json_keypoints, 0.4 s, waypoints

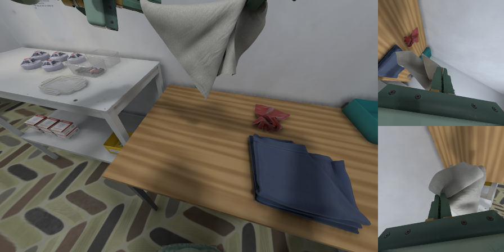R 525 -124 1244, 76 20 -62, -64 36 -68, 2. L 564 72 1231, 38 -89 -25, 30 -14 94, 2. Base. Head 0 47. Camera 199 0 1252, 68 0 -73, 0 -100 0
{"right": {"points": [433.3, -147.2, 1317.7, 532.0, -127.7, 1251.4, 517.7, -119.6, 1236.3]}, "left": {"points": [518.2, 178.6, 1260.9, 567.0, 70.2, 1241.0, 560.5, 73.3, 1220.2]}, "base": [0.0, 0.0, 0.000], "head": [-0.001, 0.819]}

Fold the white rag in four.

{"right": {"points": [436.4, -158.3, 1305.9, 531.4, -126.5, 1239.2, 517.9, -119.3, 1226.4]}, "left": {"points": [517.3, 185.7, 1287.6, 559.6, 76.3, 1260.5, 558.9, 82.6, 1241.5]}, "base": [0.0, 0.2, 0.000]}
